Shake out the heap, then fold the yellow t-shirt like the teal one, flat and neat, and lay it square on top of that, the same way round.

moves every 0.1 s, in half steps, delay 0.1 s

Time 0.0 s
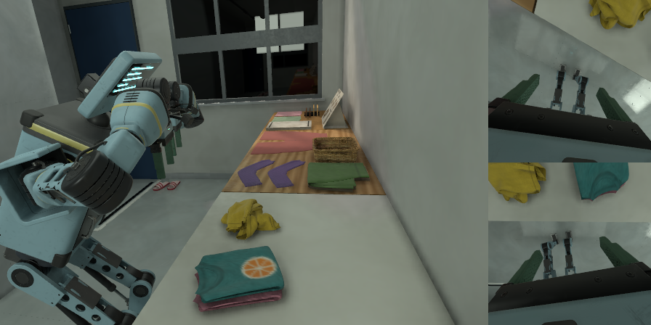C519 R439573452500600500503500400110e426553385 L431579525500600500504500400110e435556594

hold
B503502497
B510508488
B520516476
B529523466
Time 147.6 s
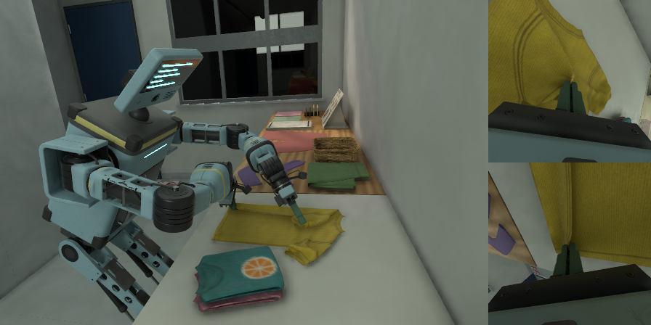C519 R479638518511587549482550415003e451585417 L540636476542578454493452413002e487579571

R494500479 L505502511
R496498483 L505504509
R495498489 L503504504
R497500492 L502506502
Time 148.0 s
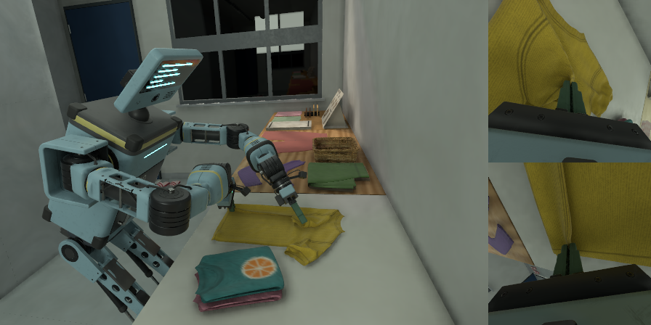C519 R478638514511587549482550415003e449584414 L541637478543578454494452412002e487579572

R499506494 L502508502
R500510496502500502505 L500508502502500500515
R500506498 L500504500502500500506
R498500496500500500509 L498500498500500500500
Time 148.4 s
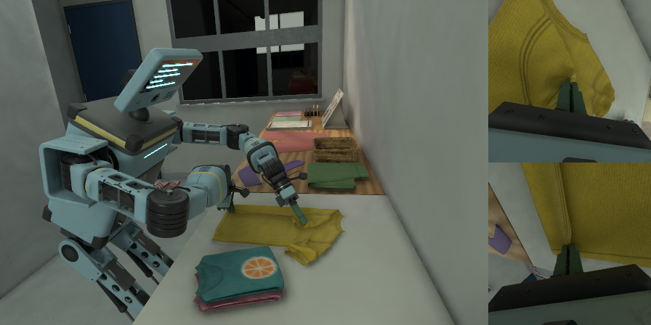C519 R477639513510587549482550415003e448585413 L542638479543578455494453412010e487580572

R499498494 L498498498500500500495
R501498494500500500515 L498498498
R499496494 L498496496
R497494492500500500508 L499494494500500500507
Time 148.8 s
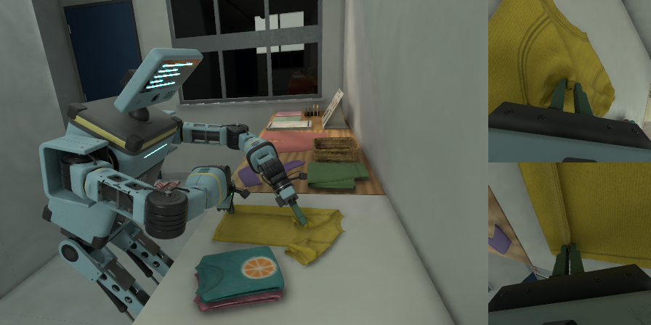C519 R477638512510586549482550415012e447585412 L541638478543578455494453412012e487580572

R495490487 L497488490
R494484481 L496482485498500500503
R491478473 L494474483
R490474467498500500503 L492470485502500500500
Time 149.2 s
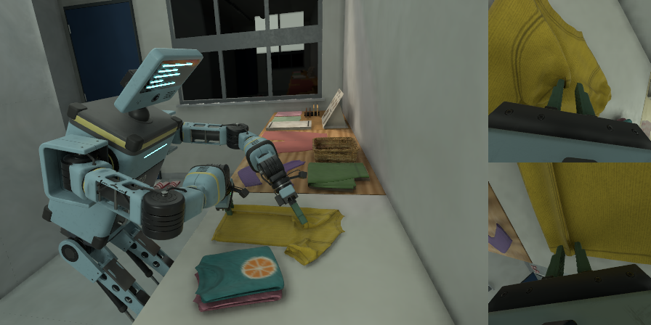C519 R476636509510586549482550416020e446584409 L541635476543578455494452412022e487578570

R493472461492500499500 L488468501506502503500
R493470457486500500500e492458481 L484466518509502505500
R494466451482502500500 L481462540513502506500
R493462445480502500503 L478460552513504506504
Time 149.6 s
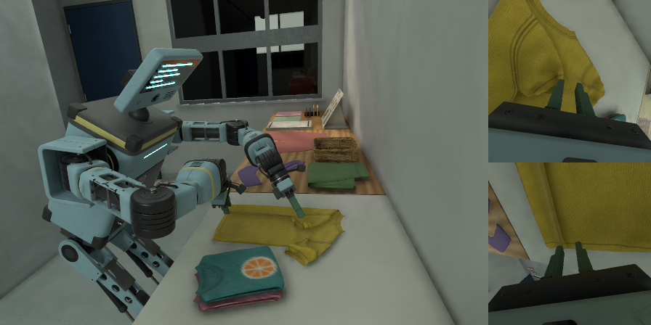C519 R474630500511589544482546413023e443578403 L538628476542580457494456411022e487574570

R493460439480500500500 L475458559511504505500
R494462437480500500500 L470460563513504506503
R496466435482502502500 L468464563513502506500
R496472433482502502500 L467470556513502506500
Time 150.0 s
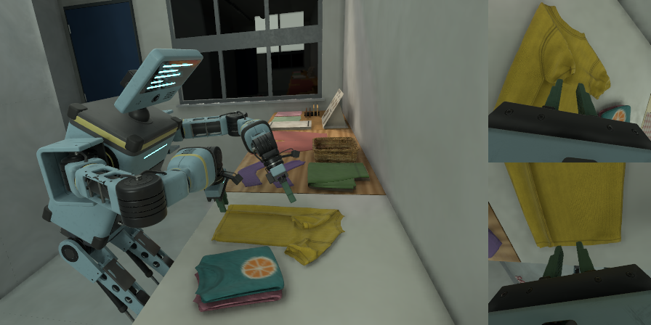C519 R473622487512594531481532407026e439569398 L533619489537585464493464407027e487566581

R498480435480502500500 L467480542513504506500
R500486436480500500505e478476481 L464488528513504508500
R506494438486498498500e473484477 L464496516513504508504
R511498441491496495500e469494474 L461500505511506507500
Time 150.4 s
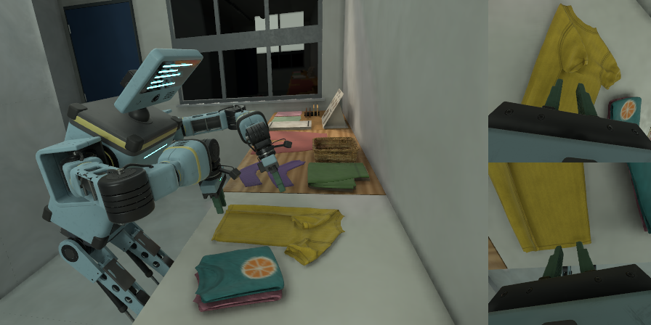C519 R473617473512598517480519404031e434563394 L525614498533590472492473404027e487561588

R517500442493496493500e469496476 L456502501511508509500
R523500444493496493500e471500476 L456502501511508511500
R529502445493494493500e476506481 L454504500511508511500
R533500444493494493503e478504483 L449504502511508509500e497492490
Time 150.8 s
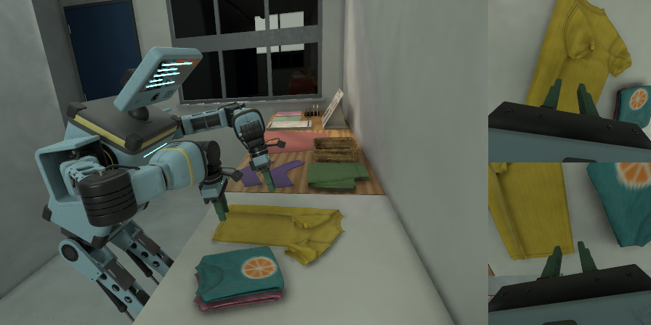C519 R476616460516598511484514402031e427562388 L516614499525594478488480403031e486559586

R539496442493496491500e483500490 L446500499509508507503e501482490
R545498445493496491496e485498490 L442504499509506509500
R547504445495496493500 L439508501511506511496
R553500444495494493500 L439504501511508509500
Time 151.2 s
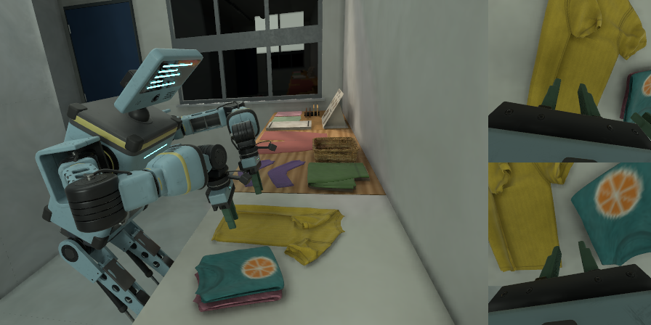C519 R486616446522597507489509401034e422563385 L502615499517597484484487402034e486556583

R555500442493494493507 L436506500511508509500
R553498448493496493500 L440506499509506509500
R532500468495498495500 L462504499505504505500
R511500491 L488502501502502502500
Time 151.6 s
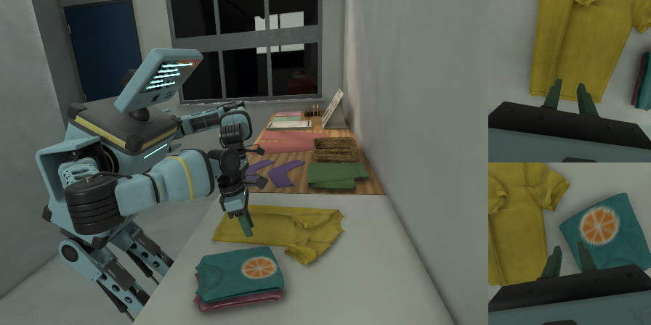C519 R496617435526597504493506400031e422564385 L490616499510599490479493402030e486556581

hold
hold
hold
hold
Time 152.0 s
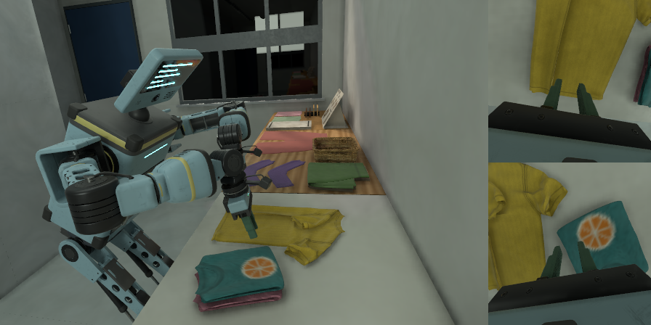C519 R498617434527596503493505400031e423564385 L489616499509599491479493403030e486556580

R525504497498498498503 L483510476502500502500
R551508492496494498500 L465518453503500504500
R560514491496494498500 L460522447503500504500
R555514493497494496495 L462522449502500504500
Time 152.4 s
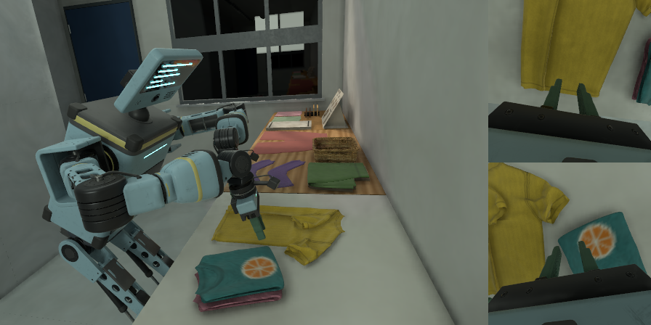C519 R507618433528596502497503400034e428565388 L483619491507600493479495402030e486558571

R551512494497494496500 L465520453502500504500
R549514496497494496500 L467520458502500504500
R545516495497494496500e526504521 L472520462502500504500
R541518497497494496500e520500519 L476520465502500504500
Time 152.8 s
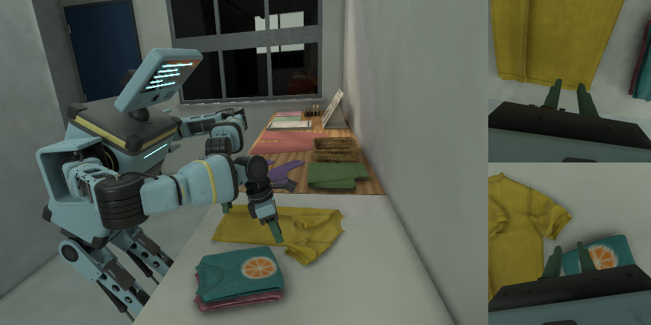C519 R516621432530595501501501400029e432566392 L476623482504600494479495402030e485560562

R536516498497494496500e520504519 L480520469502500504500
R532518498496496498503 L481520472
R531522498496496498500 L483520474500500502500
R530522500496496498496 L485518476502500502500
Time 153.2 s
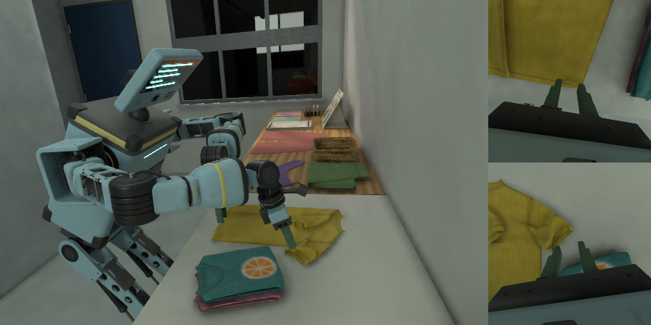C519 R524625432532595500505498400032e437567397 L472628476501600495479496402030e484563554

R526524499496496498500 L487518478502500502500
R524524501496496498496 L486520480
R522526501496496498500 L490520483502500502500
R518526500496496498500 L494518487
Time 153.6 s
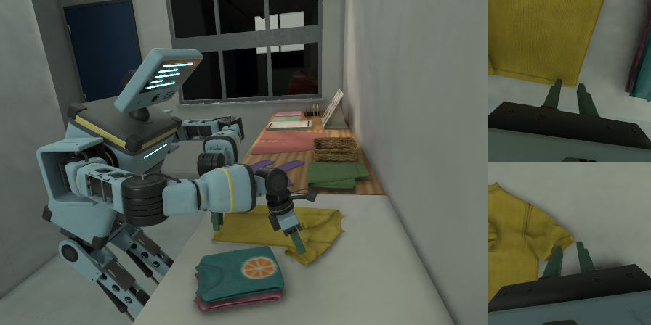C519 R530631432534594499508496400028e441570401 L469632471500600497479497402030e482566548

R510516497 L497512494
R504504500
hold
hold
